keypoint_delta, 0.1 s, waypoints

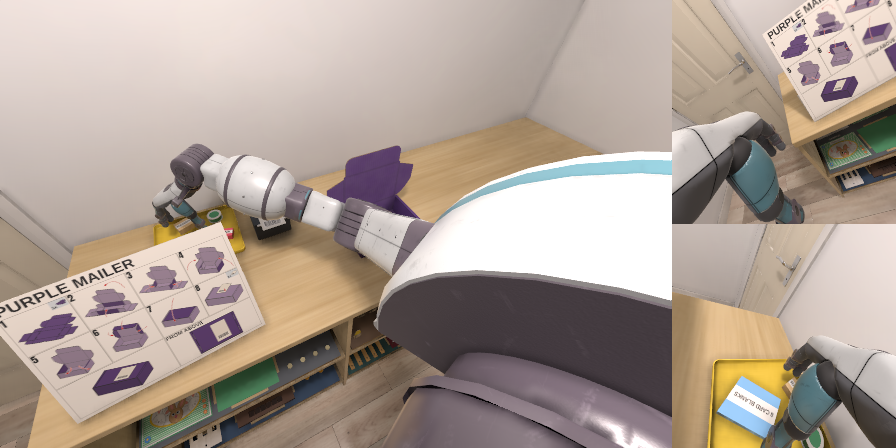R -470 611 577, -1 100 1, -97 -1 22, 111, tips 21 -8 153, 30 124 155, 6 124 154. L -552 614 -90, 0 100 0, 58 0 -82, 90, tips 21 -3 153, 30 -113 155, 5 -113 154. Base. Head -50 47. Camera 714, 0 73 69, 100 0 0

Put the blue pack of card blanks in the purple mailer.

R495531483492499499510501499t500505500i500496500m500495500 L500500499497502507502500499t500500500i500500500m500500500 B500500500 E501500
